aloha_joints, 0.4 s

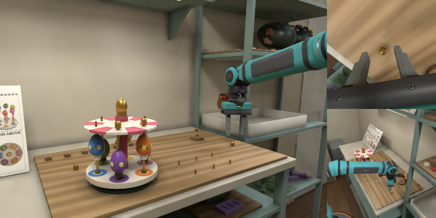R joints -9 -4 106 1 78 17, 606 88 77, -1 2 -100, 14 99 2, 44. Base. Camera -261 583 318, 96 -22 -16, -22 -98 1
[-0.152, -0.064, 1.852, 0.021, 1.362, 0.290, 0.40, 0.000, 0.000, 0.000]

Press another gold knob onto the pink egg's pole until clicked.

[-0.147, -0.050, 1.856, 0.022, 1.340, 0.278, 0.27, 0.000, 0.000, 0.000]
